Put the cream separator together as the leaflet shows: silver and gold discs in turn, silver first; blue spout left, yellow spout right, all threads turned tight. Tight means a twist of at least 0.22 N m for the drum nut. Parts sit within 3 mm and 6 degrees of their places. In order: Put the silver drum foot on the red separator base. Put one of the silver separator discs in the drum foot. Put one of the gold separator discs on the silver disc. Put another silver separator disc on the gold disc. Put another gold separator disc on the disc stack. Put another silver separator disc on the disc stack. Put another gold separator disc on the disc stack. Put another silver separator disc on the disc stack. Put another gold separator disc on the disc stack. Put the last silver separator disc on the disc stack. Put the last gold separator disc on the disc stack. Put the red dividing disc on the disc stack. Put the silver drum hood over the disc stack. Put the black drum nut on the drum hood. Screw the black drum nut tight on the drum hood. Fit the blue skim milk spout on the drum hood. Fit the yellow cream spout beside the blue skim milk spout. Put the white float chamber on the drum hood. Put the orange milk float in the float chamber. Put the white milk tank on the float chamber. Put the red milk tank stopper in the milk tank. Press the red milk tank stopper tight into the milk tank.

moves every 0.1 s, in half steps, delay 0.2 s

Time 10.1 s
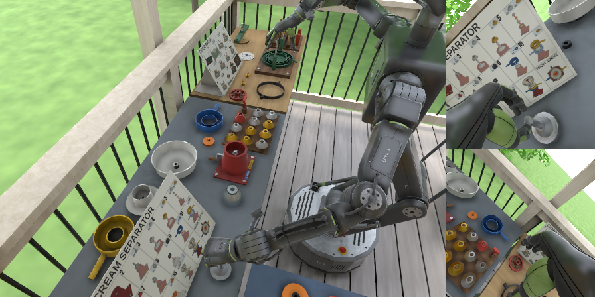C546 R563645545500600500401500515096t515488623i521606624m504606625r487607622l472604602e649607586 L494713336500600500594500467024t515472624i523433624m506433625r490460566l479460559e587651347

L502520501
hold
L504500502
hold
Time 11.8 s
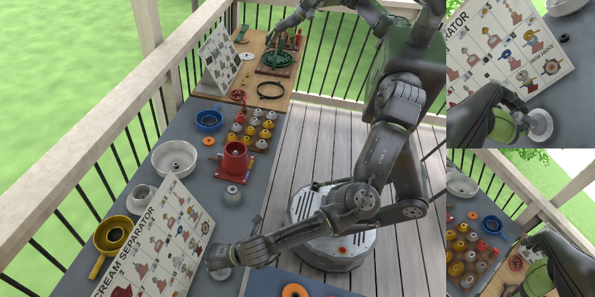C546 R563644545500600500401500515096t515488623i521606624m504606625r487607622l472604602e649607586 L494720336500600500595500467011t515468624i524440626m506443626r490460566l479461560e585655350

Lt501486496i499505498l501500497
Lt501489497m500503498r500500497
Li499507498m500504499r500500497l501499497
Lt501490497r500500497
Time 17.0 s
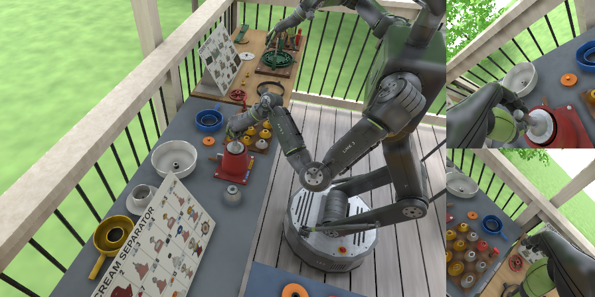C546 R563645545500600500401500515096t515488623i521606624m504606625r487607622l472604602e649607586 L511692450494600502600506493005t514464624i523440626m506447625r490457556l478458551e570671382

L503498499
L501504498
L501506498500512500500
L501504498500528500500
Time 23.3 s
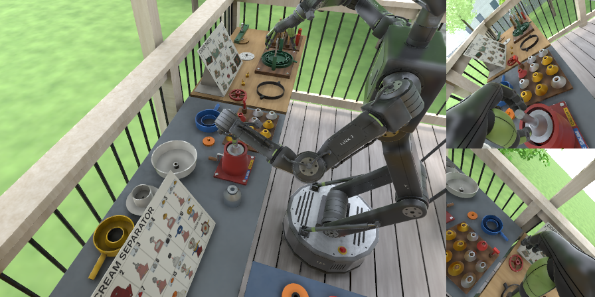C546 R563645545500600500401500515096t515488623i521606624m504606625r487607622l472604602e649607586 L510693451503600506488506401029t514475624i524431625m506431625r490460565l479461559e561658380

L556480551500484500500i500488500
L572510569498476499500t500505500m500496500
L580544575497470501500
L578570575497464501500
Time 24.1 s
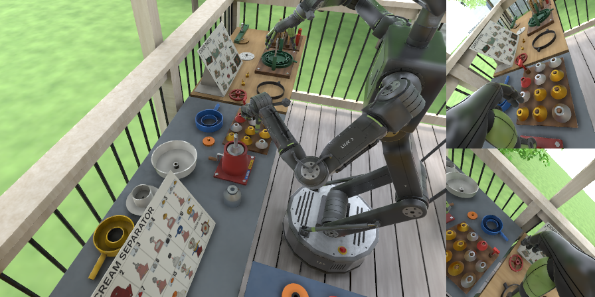C546 R563645545500600500401500515096t515488623i521606624m504606625r487607622l472604602e649607586 L532696472500600503520503402065t515493624i524413625m506413625r490460566l479461560e566666381

L533594528499478502500
L519570515500486500500
L506538505500492500500
hold
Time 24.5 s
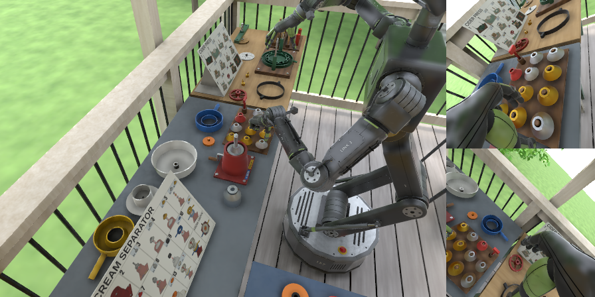C546 R563645545500600500401500515096t515488623i521606624m504606625r487607622l472604602e649607586 L542719482499600501541501409065t515493624i524413625m506413625r490460566l479461560e575678388

L501500498
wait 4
L499498497
hold
hold
hold
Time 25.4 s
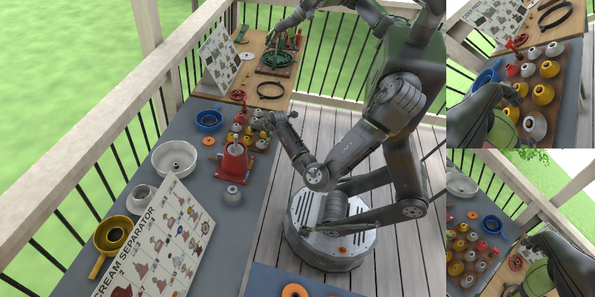C546 R563645545500600500401500515096t515488623i521606624m504606625r487607622l472604602e649607586 L542724483500600501544501410065t515493624i524413625m506413625r490460566l479461560e578681389

L503512493
L506528487500502500500
L505536489
L503534497
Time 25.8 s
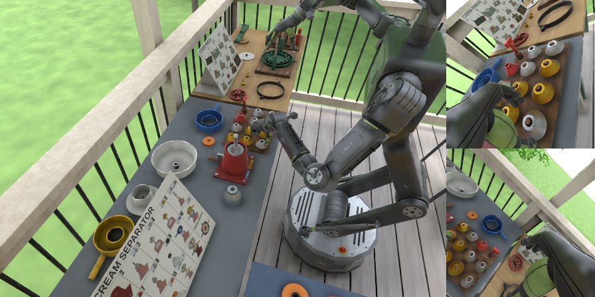C546 R563645545500600500401500515096t515488623i521606624m504606625r487607622l472604602e649607586 L542726482500600501544501410065t515493624i524413625m506413625r490460566l479461560e578681388

L503524499
L501512498
hold
hold
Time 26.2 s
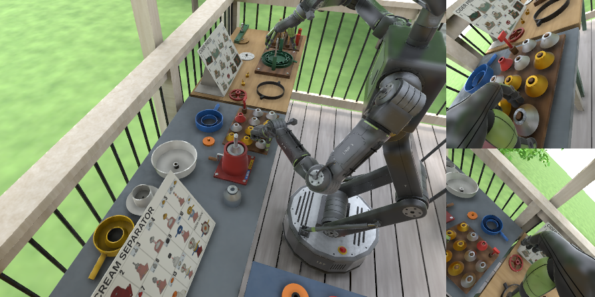C546 R563645545500600500401500515096t515488623i521606624m504606625r487607622l472604602e649607586 L543733481500600501543501410065t515493624i524413625m506413625r490460566l479461560e580682388

hold
L502500501
Lt500494500i500506500m500505500
L502500501
Lm500505500
Lt500499500i500501500m500501500
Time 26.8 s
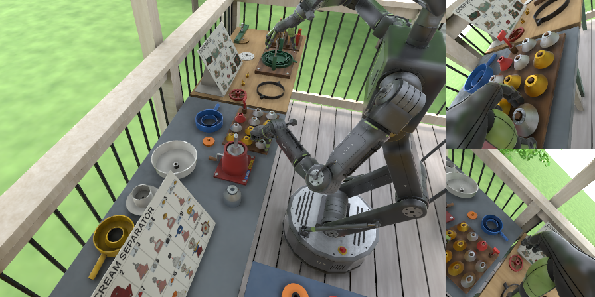C546 R563645545500600500401500515096t515488623i521606624m504606625r487607622l472604602e649607586 L543733481500600501543501410063t515492624i524414625m506414625r490460566l479461560e580682388

Lr500500499l500500499
hold
Lt500499500i500501500
Lr500500499
Ll501500499
L501496498
L501482498
L501466498
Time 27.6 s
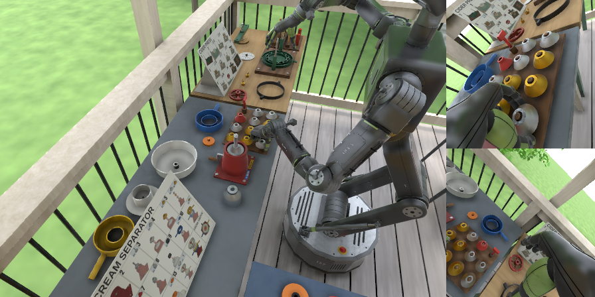C546 R563645545500600500401500515096t515488623i521606624m504606625r487607622l472604602e649607586 L543733481500600501543501410056t515489624i524418625m506418625r490460565l479461558e580682388

L501456498
L500450496t500499500i500501500m500501500
L493444486498496499500t500497500i500503500m500503500r500500502l500500502
L493460486t500499500i500501500m500501500r500500501l500500501
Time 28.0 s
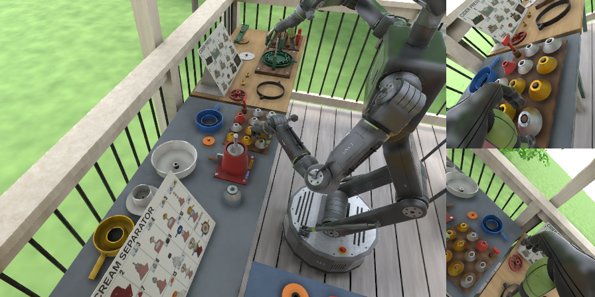C546 R563645545500600500401500515096t515488623i521606624m504606625r487607622l472604602e649607586 L543726481499600501543501410055t515488624i524419625m506418625r490460564l479461558e579681388

L497484492500498500500t500499500i500501500m500501500r500500501l500500501
Lt500499500m500501500
Li500501500
hold
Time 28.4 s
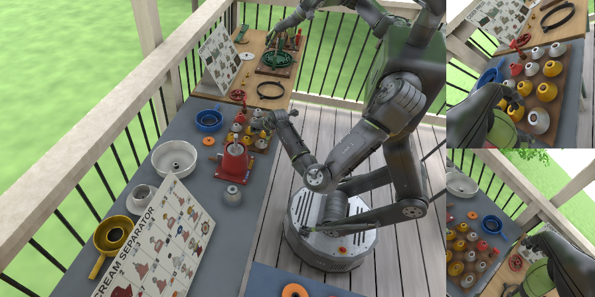C546 R563645545500600500401500515096t515488623i521606624m504606625r487607622l472604602e649607586 L542720479500600501545501411052t515487625i524420625m506420625r490460566l479461559e577679386

L502508505500502500500t500501500i500499500m500499500
L505520513500504500500t500504500i500496500m500496500
L506518511t500506500i500493500m500493500
L505508504t500506500i500493500
Li500496500m500496500
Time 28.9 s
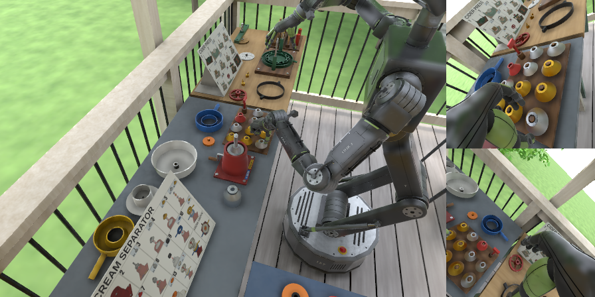C546 R563645545500600500401500515096t515488623i521606624m504606625r487607622l472604602e649607586 L542722481500600500544501410053t515487625i524420625m506419625r490460566l479461559e577680387

hold
hold
L501510498502500501500
L501526498
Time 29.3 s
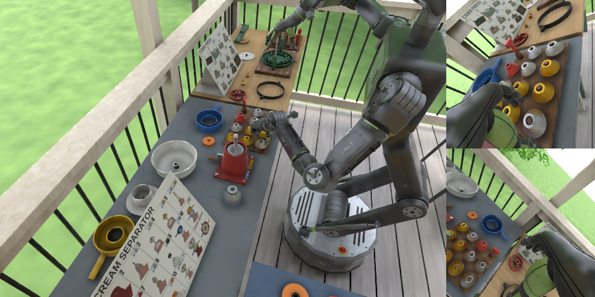C546 R563645545500600500401500515096t515488623i521606624m504606625r487607622l472604602e649607586 L542724481500600500543500410064t515493625i524414625m506413625r490460566l479461559e577680388

L501536498
L501538498
L503528499
L502516501
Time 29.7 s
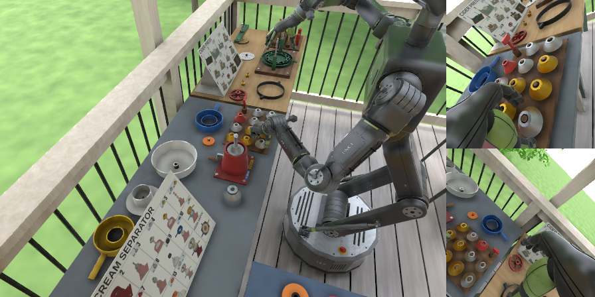C546 R563645545500600500401500515096t515488623i521606624m504606625r487607622l472604602e649607586 L542730481500600501543501410064t515493625i524414625m506413625r490460566l479461559e579681388

L500506500
hold
L501498498
hold
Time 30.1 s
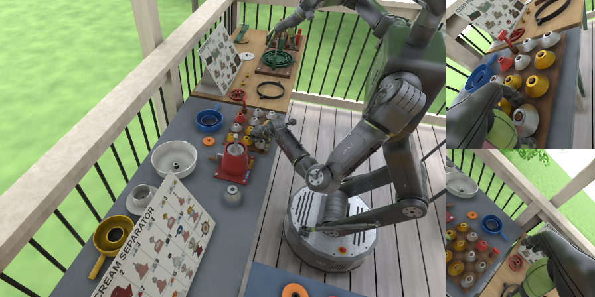C546 R563645545500600500401500515096t515488623i521606624m504606625r487607622l472604602e649607586 L542733481499600501543501410064t515493625i524414625m506413625r490460566l479461559e580682389

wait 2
Lt500497500i500503500m500502500
L501500498t500495500i500505500m500505500
Li500505500
Lt500496500i500505500m500505500
Lt500500499i500501500m500501500
hold
Lt500499500r500500499l500500499
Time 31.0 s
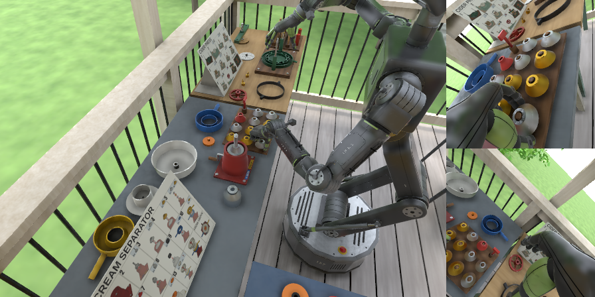C546 R563645545500600500401500515096t515488623i521606624m504606625r487607622l472604602e649607586 L542734481499600501543501410056t515489625i524418625m506418625r490460566l479461559e580682389

Lt500498501i500501500m500501500
hold
Lt500498500i500502500
hold
